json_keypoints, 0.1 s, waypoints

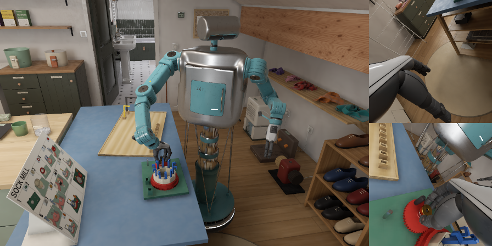R 457 -134 61, 0 1 -100, -89 45 0, 25, tips 15 26 124, 24 65 125, 6 66 125. L 192 365 90, -14 -3 -99, -99 -5 14, 96, tips 15 12 123, 21 -106 124, 4 -106 125. Base. Camera 1375 311 794, -84 -30 -45, -34 94 1
{"right": {"points": [457.0, -134.6, 180.8, 476.9, -143.9, 60.7, 437.1, -123.6, 60.9], "thumb": [15.4, 25.9, 124.2], "index": [23.7, 65.0, 125.4], "middle": [6.3, 66.0, 124.9]}, "left": {"points": [208.8, 369.4, 208.2, 134.3, 362.7, 97.9, 248.9, 368.1, 81.2], "thumb": [15.1, 12.0, 123.1], "index": [21.2, -105.6, 124.2], "middle": [4.1, -106.2, 125.3]}, "base": [0.0, 0.0, 0.000]}

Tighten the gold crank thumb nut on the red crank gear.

{"right": {"points": [456.0, -134.2, 180.2, 468.7, -140.3, 60.3, 444.1, -128.8, 60.2], "thumb": [17.1, 44.0, 119.3], "index": [23.0, 57.0, 122.6], "middle": [6.4, 58.5, 122.2]}, "left": {"points": [208.5, 368.8, 208.4, 134.1, 362.1, 98.1, 248.7, 367.5, 81.4]}, "base": [0.0, -0.4, 0.001]}
